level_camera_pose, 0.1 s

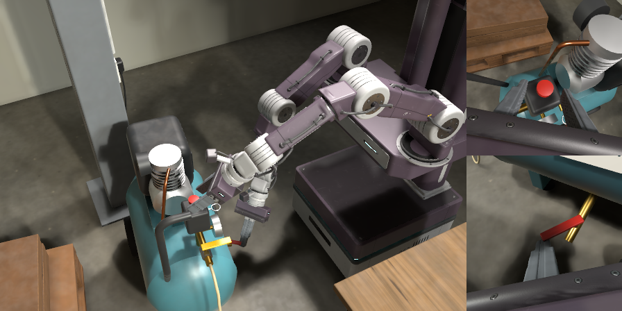R -2 1377 997, -29 78 -55, -88 0 47, 0. L -114 938 818, -62 77 17, 27 0 96, 57. Camera 1503, -2 69 72, 100 3 0
R499844499471578445412500547000 L472734455438577517527500596057

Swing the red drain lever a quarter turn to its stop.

R496843492470577443411500546000 L470737455438577517527500596057
